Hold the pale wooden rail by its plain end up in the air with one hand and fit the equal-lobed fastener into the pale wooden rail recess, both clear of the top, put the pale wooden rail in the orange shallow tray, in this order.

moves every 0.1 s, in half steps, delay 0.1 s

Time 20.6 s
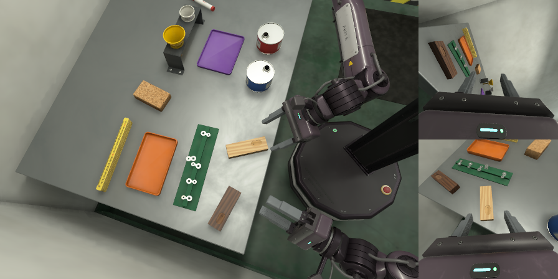C570 R526677310433573487480499598072e574628397 L515656264412499548511402519056e651635231

R506518501 L481530512534480483500
R504506500 L487522507523486490500
L494514503513492493500
hold
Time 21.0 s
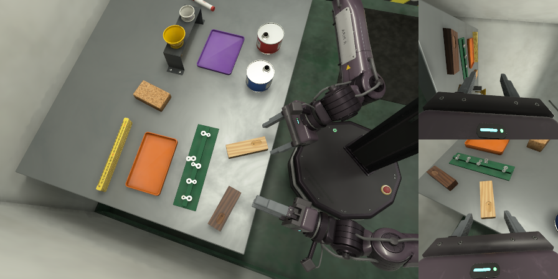C570 R526679310433573487481500598072e575629397 L511661266407500538500400501056e649638240

hold
hold
hold
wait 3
L504496500
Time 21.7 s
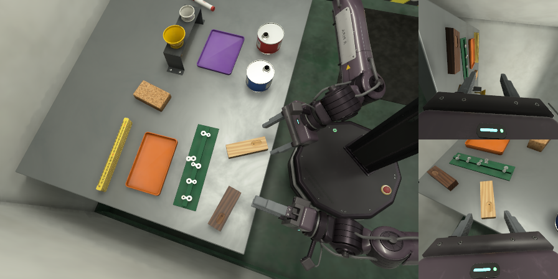C570 R526679310433573487481500598072e575629397 L511661266407500537500400501056e650638240

R504496500
hold
hold
hold
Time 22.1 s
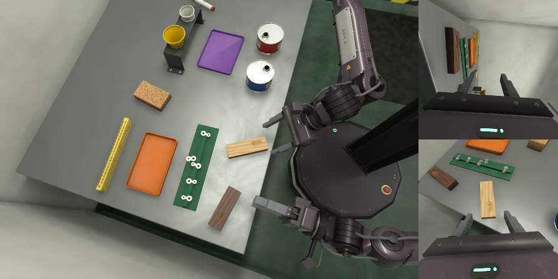C570 R526679310433573487481500598072e575629397 L512661266407500537500400501056e650638240

R498504498
R492508497498500500484
R486516497
R482522494
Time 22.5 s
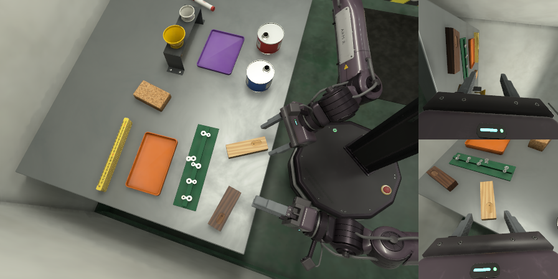C570 R524681310433573487481500598072e576629398 L512661266407500537500400501056e650638240

R478524494
R480522494
R486518497
R492510499500500500460
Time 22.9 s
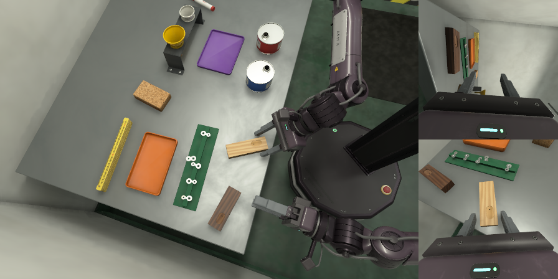C570 R519687309433573487481500598056e578630397 L512661266407500537500400501056e650638240

R498502500500500500460
R500500500500500502460
R502498498500500502490
R502498500500500500490
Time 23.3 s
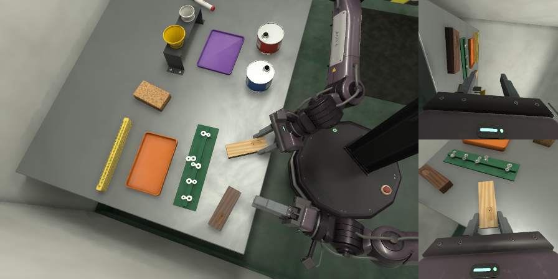C570 R519687309433573487481500598040e578630397 L512661266407500537500400501056e650638240

R502500500500500500490
R502498500
R502488500
R502472500
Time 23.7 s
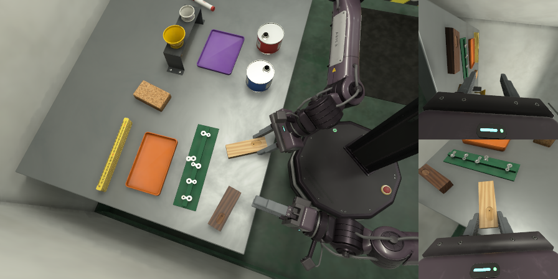C570 R519686309433573487481500598040e578630397 L512661266407500537500400501056e650638240

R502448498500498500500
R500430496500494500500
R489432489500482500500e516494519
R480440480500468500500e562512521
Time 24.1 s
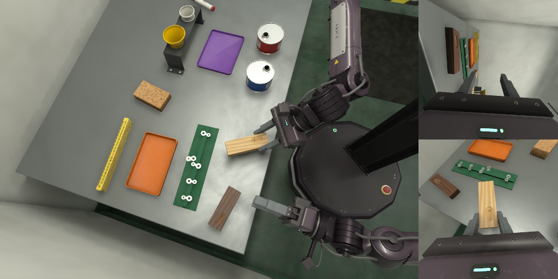C570 R517674307434573482474500597040e577628400 L512661266407500537500400501056e650638240

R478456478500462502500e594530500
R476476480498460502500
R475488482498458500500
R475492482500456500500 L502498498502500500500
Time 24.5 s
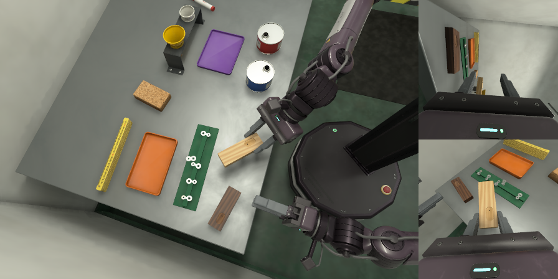C570 R511667303442573463446500584040e596635396 L512661266407500537500400501056e650638240

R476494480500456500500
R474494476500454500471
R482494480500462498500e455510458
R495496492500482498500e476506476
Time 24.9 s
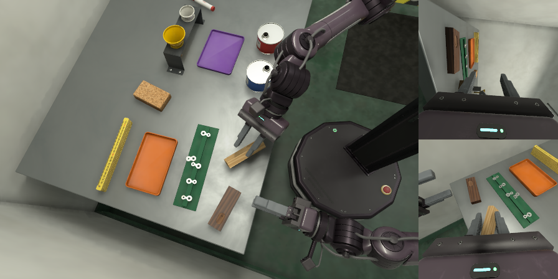C570 R505666298457573447422500563030e591638386 L511661266407500537500400500056e650638240

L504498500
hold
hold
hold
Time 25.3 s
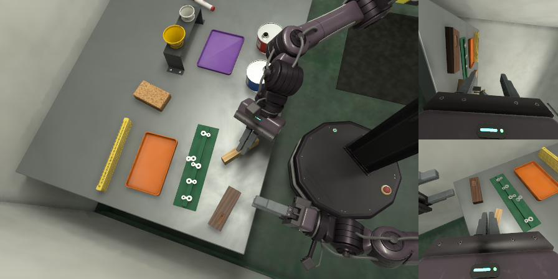C570 R506666298458573446422500562000e590639386 L512661266407500537500400500056e650638240

R507502507500504500540
R519508518502512498540 L502498500
R533516533502522498540
R544522544502530498540
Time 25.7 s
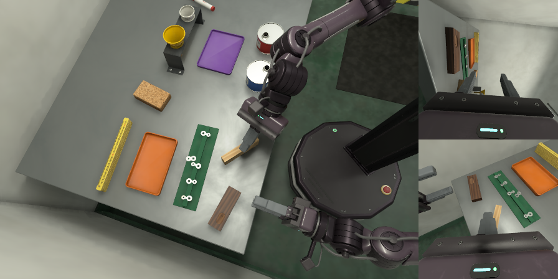C570 R509668302454574451428500569008e596638390 L512661266407500537500400500056e650638240

R550524550504532496540e562480547
R548524548504532496528e548476546
R537520535502524498500
R522512522502516498500
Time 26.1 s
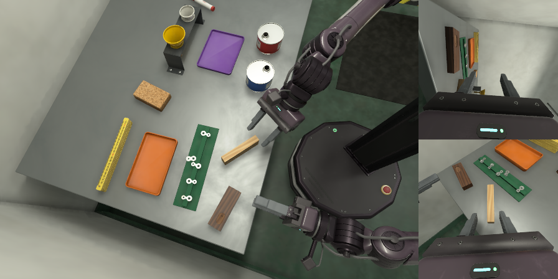C570 R519673312446576464445500583050e607633400 L512661266407500537500400500056e650638240

R509504511
hold
hold
R504498500
hold
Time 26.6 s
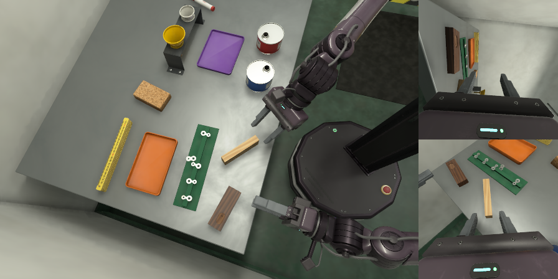C570 R520674313446577466448500585050e607632402 L512661266407500537500400500056e650638240

hold
hold
R496506496
R491514493
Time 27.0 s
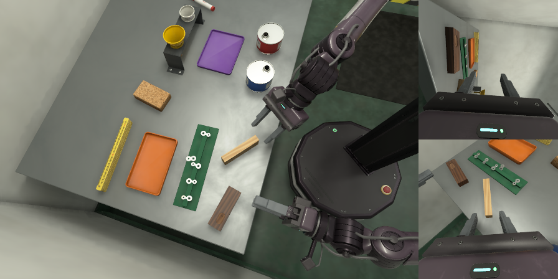C570 R520674313446577466447500585050e607632402 L512661266407500537500400500056e650638240

R481526488
R475536484500500500486
R475538484e480516474
R479534484e484514475
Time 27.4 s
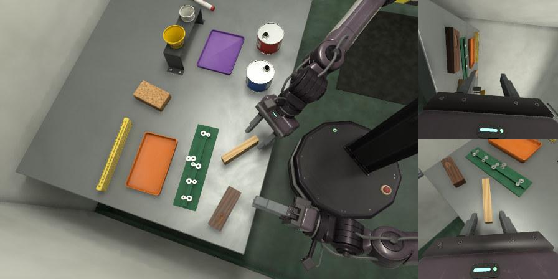C570 R514682310446577466447500585050e602635398 L512661266407500537500400500056e650638240

R485524489
R489514493500500502460
R496506498500500500464
R500500500
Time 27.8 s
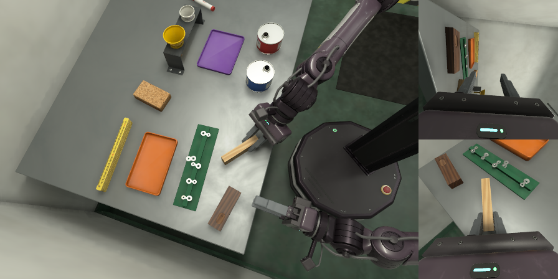C570 R511686308446577466447500585020e600636395 L512661266407500537500400500056e650638240

R502500500
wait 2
R502498500500500500500
R502488500
R502472500 L502498500500500500494
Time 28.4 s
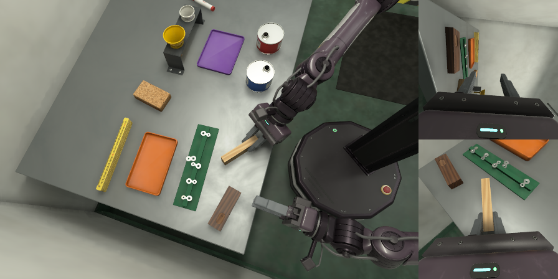C570 R511686308446577466447500585020e600636395 L512661266407500537500400500056e650638240

R500446498502498502500e500502496 L502496502498502496500
R500428496505494506500 L500494504497502490500
R493432489513484517500e452484526 L497490508496504482500
R487450485520472526500e412462549 L495486514494508473500
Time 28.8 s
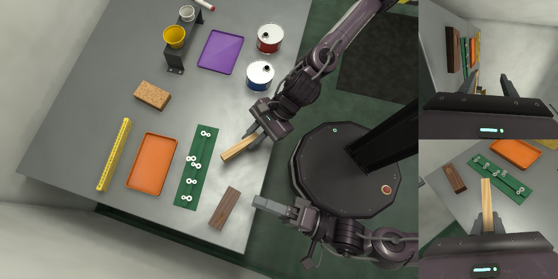C570 R511674307444576466445496583020e596634398 L511661266408506539494400501053e649638238

R483468483522468528500e395446551 L491482517493510465500
R484478481522468528500e396438539 L488480521491510459500
R485484483524468530500e405438526 L490480521490510457500
R487484483524466530500e419442513 L494478520489512459500
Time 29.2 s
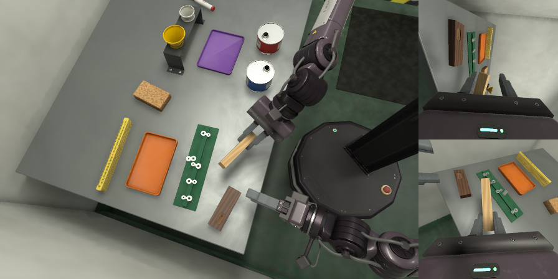C570 R507667303436569465430469565020e573621407 L508657270416533544467406508050e641633232

R487482483524466530500e431448504 L496478518489512459500
R488482481524468530500e440456497 L497478516489510459500
R489484483522472528500e448462494 L497478516491510463500
R491486485516476521500e460468493 L497482512493508467500
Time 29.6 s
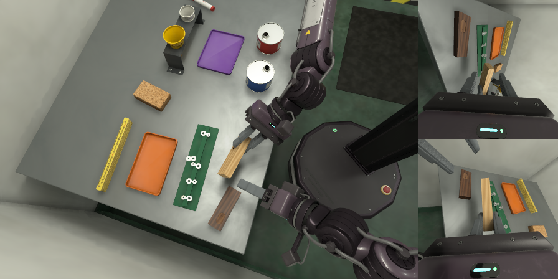C570 R503664299431560460428442538020e559610407 L507652274434560546441421519050e624624230

R495490490513482515500e472476494 L499486508494506477500
R499492492507488511500e484486495 L504490504497504488500
R502494496503494506500 L506494503499502494500
R504496498
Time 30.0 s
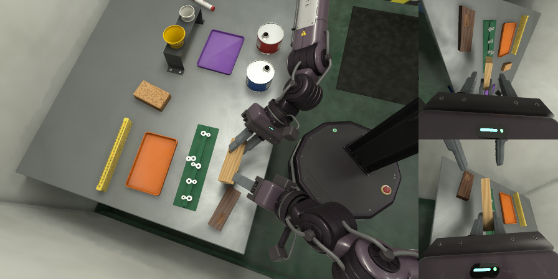C570 R501662297430556456431432524020e556606407 L506650276446570546431432523050e616618231

hold
hold
hold
hold
hold
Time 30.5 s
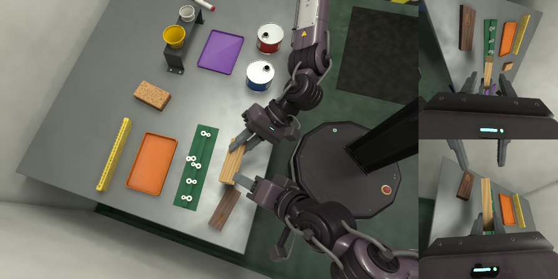C570 R501662297430556456431432524020e556606407 L506650276446571546431432524050e615618231

L504498498
hold
R504498498
L504500498
R504498498
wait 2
R504498500
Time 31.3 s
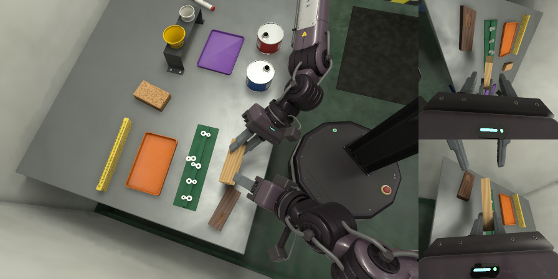C570 R502662297430556456431432524020e556607406 L506650276446571546431432524050e616618231

L502500500
L498506504
L491514509
L483522517
L476530520500500500488
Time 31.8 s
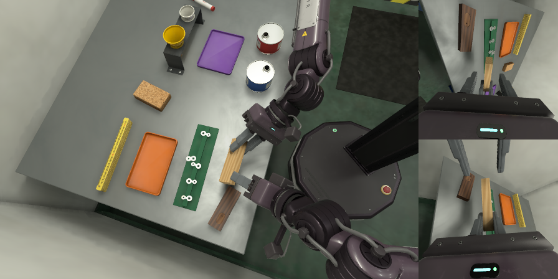C570 R502662297430556456431432524020e556607407 L504654278446571546431432524050e614618233

L472534522
L476534520
L481528516
L487520513
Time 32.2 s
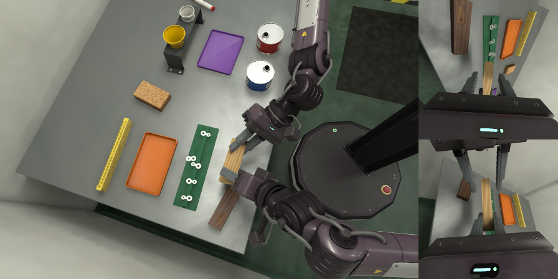C570 R502662297430556456431432524020e556607407 L497661283447571546431432524038e609616238

L491514509
L496506506500498500462
hold
L504498500
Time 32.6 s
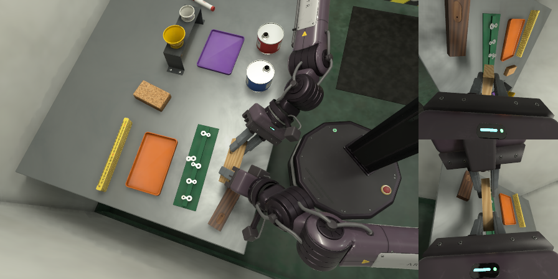C570 R502662297430556456431432524020e556607407 L496664284447571546430432524020e608616240

hold
hold
hold
R502498498500500500524
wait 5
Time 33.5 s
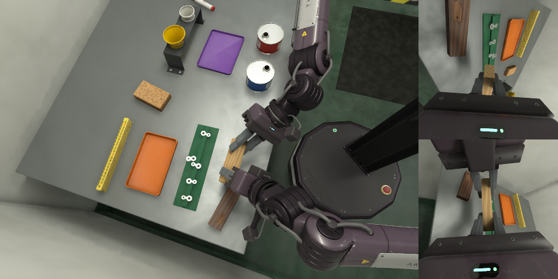C570 R502662297430556456431432524021e556606407 L496664284447571546430432524020e608615240

hold
hold
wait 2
R508498505
R513496513e495486510
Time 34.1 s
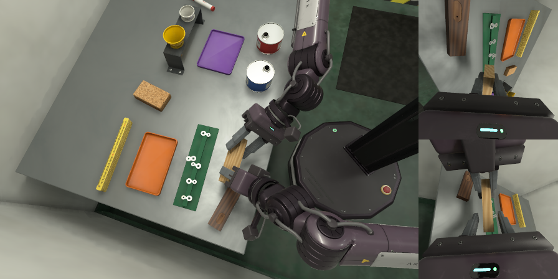C570 R502662297430556456431432524044e556606407 L496664284446571546430432524020e608616240

R520494530e494466522
R528488551e503452536
R523488562499508494500
R503492562497520484500
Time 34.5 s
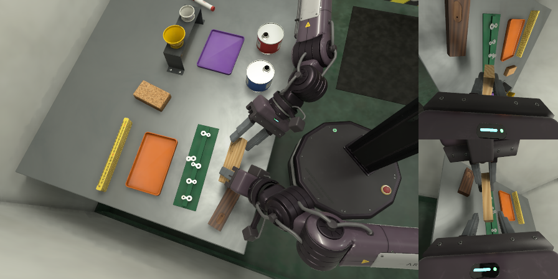C570 R506661306430557457430433525044e556597414 L496664284446571546430432524020e608616240

R480498546496530478500 L502498498500500502500
R462504527496536474500 L501498494499496506500
R451504514494538471500 L501498492501492512500
R449504514494540471500 L499498488502486522500
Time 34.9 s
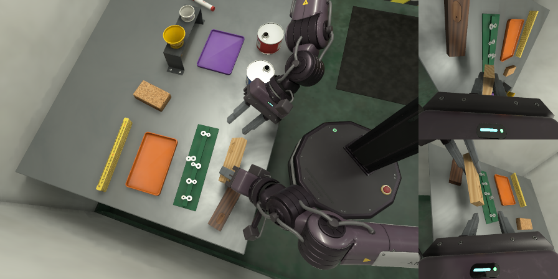C570 R500661315432567471428446544044e555596413 L495664284443569544432430522020e611618239

R453506514495540469500 L499496486501482530500
R453508508495542467500 L500494482501476536500
R454512500495544465500 L498494480503472540500
R455516490495544465500 L498494478502472542500
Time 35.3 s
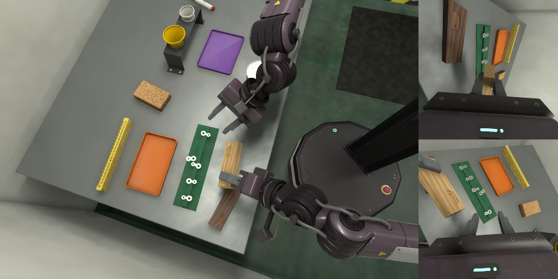C570 R488663317443581487435466568044e550609398 L494663280423553534447416512020e625629238

R457520482495544465500 L498494476502472544500
R462522475495544465500 L500492476502470544500
R465522467495544467500 L502492476502470542500
R467522465495542469500 L504492478501474538500
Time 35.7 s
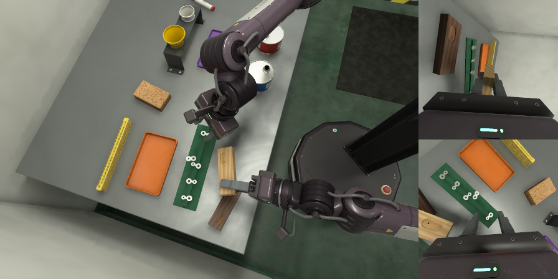C570 R478668312464593498455485588044e542612372 L494662275404525516475403502020e634636244

R467520467494540471500 L504494482501478534500
R470518471496536474500e474454401 L503494488500484524500
R476516474496532478500e482452410 L505496492501490514500
R480518476496528480486e485444418 L504496494501494508500
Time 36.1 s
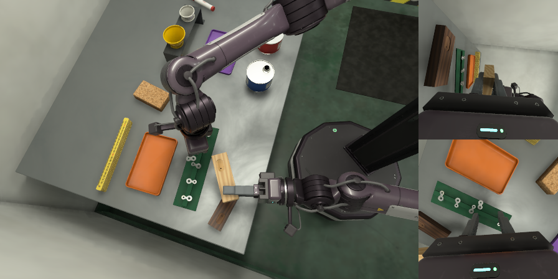C570 R470672305486599502481495598044e537603351 L494661271400503502497400500020e634638251

R482526480495524484500e490444429
R485538485497520488500e495450441 L504496498500500502500
R493542493499514492500e502472458 L504498498500500502500
R500536500500506496500e508502481
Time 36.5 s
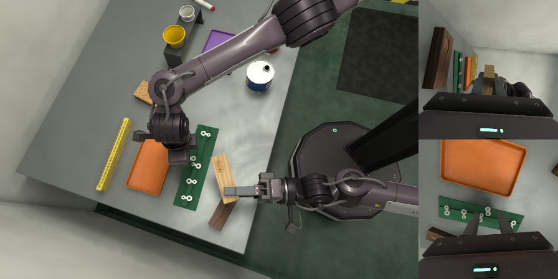C570 R466679300500600500498500600030e535593338 L494661271400500500500400500020e634638252

R504524504
R503510508
hold
hold
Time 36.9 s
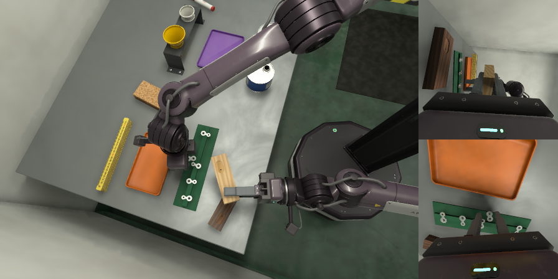C570 R465684300501600500499500600030e536595338 L494661271400500500500400500020e634638252

hold
hold
R508496503
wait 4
L502496500
hold
hold
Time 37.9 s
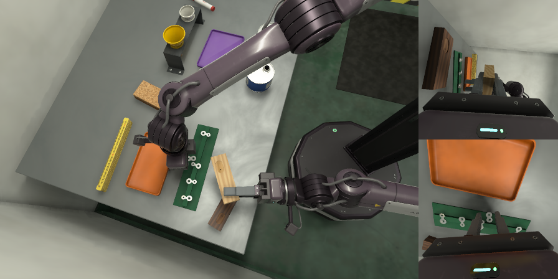C570 R465684300501600500499500600030e536595338 L494661271400500500500400500020e634638252

hold
R508496501500500500491
hold
hold
R508494503
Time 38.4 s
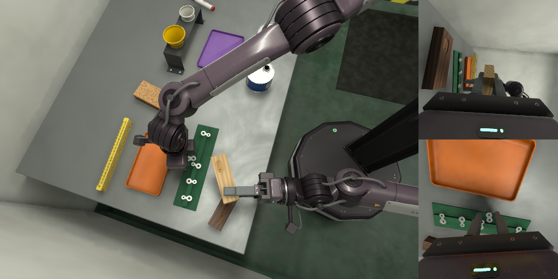C570 R465685300501600500499500600030e536595338 L494661271400500500500400500020e634638252

hold
hold
R508496501
R510502501
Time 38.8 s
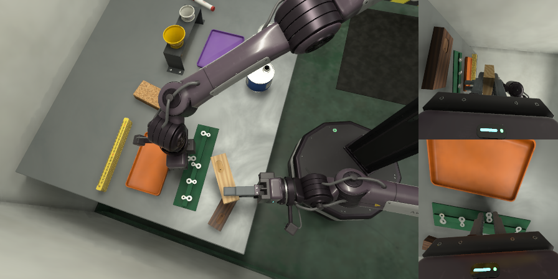C570 R465684300501600500499500600021e536595338 L494661271400500500500400500020e634638252

R512506503e506518503
R512510503e508524505
R510512505e508518503
R510508503e506512499
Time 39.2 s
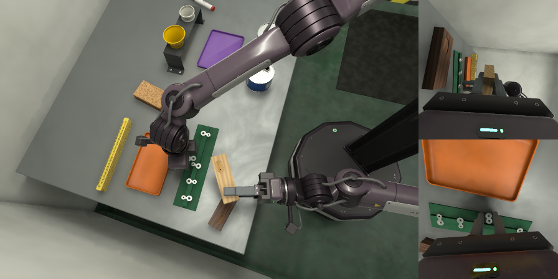C570 R466687300501600500499500600021e538599339 L494661271400500500500400500020e634638252

R508504501e506508499
R508502501
R508500501
R508498503
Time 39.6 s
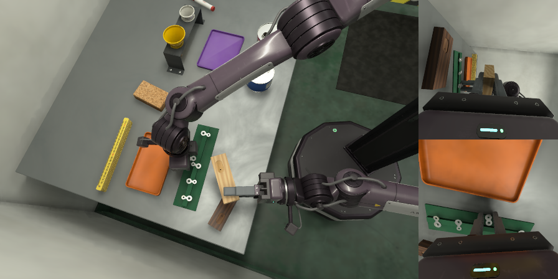C570 R466689300501600500499500600021e538600339 L494661271400500500500400500020e634638252

R508498503500502502493
hold
R508498503500500500500
hold
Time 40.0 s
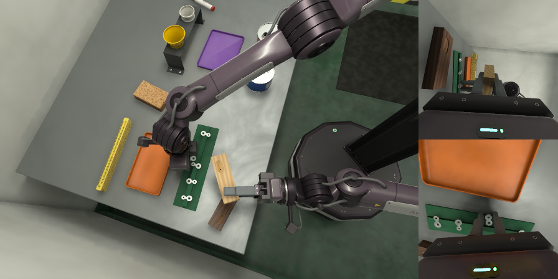C570 R466689300500600500500500600016e539601339 L494661271400500500500400500020e634638252

hold
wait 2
Re504508498
R508492501
R508482501e506516504
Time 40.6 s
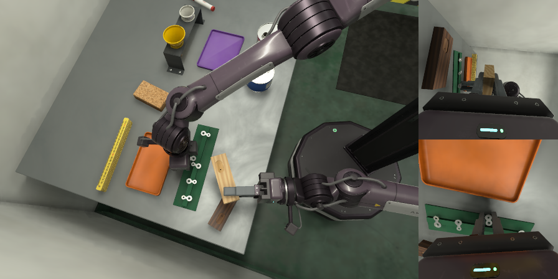C570 R466689300501600500499500600015e539602339 L494661271400500500500400500020e634638252

R508464501500504500500e507520509
R510442501500514500500e509522511
R512424501500526500500
R516416501500540500500
